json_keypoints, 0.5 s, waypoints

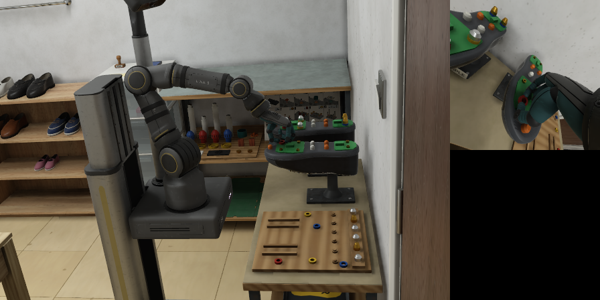R 373 55 175, 2 -1 -100, 98 -17 3, 7, tips 14 25 90, 15 52 92, 5 37 55. Base. Camera 515 -1448 790, -20 90 -38, 98 17 -11
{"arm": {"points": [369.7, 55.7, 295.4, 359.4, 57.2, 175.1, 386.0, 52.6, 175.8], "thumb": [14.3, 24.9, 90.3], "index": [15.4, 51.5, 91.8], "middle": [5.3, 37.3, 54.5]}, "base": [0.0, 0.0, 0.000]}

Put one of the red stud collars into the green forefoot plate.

{"arm": {"points": [368.7, 56.3, 294.1, 361.8, 57.1, 173.9, 381.5, 53.7, 174.4], "thumb": [14.5, 27.3, 89.2], "index": [15.4, 47.5, 89.8], "middle": [5.3, 36.9, 54.8]}, "base": [0.1, 0.1, 0.000]}
